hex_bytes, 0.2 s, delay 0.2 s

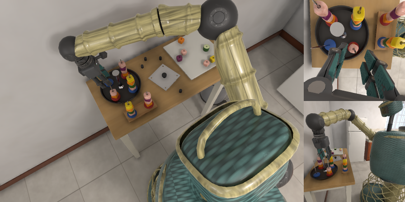R -260 714 468, 21 98 7, 30 0 -96, 40. Base. Camera 905, -5 90 44, 100 6 0

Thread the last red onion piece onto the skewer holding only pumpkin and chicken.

A45759884800800800AD1800800800
